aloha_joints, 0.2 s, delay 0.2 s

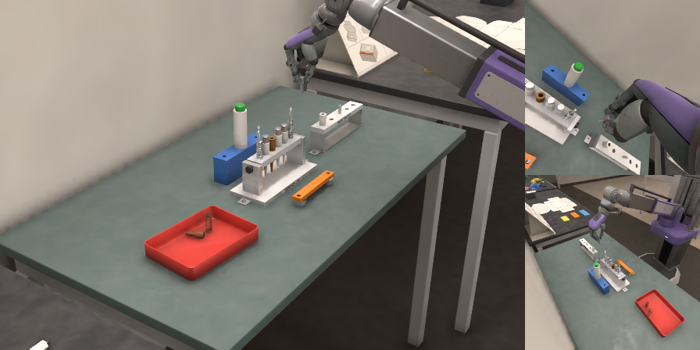R joints -9 110 207 -4 -76 1, 788 114 227, -5 -6 -100, 99 11 -6, 7, tips 15 35 122, 24 56 122, 7 58 124, -8 29 64, -17 31 56. Torso joints 459. Base. Camera -222 1408 824, 58 -67 -47, -75 -66 0
[-0.151, 1.920, 0.207, -0.064, -1.331, 0.017, 0.08, 0.015, 0.035, 0.122, 0.024, 0.056, 0.122, 0.007, 0.058, 0.124, -0.008, 0.029, 0.064, -0.017, 0.031, 0.056, 0.459, 0.000, 0.000, 0.000]

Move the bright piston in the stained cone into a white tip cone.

[-0.031, 1.854, 0.174, 0.008, -1.200, -0.100, 0.00, 0.017, 0.048, 0.118, 0.023, 0.052, 0.121, 0.006, 0.049, 0.120, -0.008, 0.028, 0.064, -0.016, 0.031, 0.058, 0.459, 0.000, 0.000, 0.000]
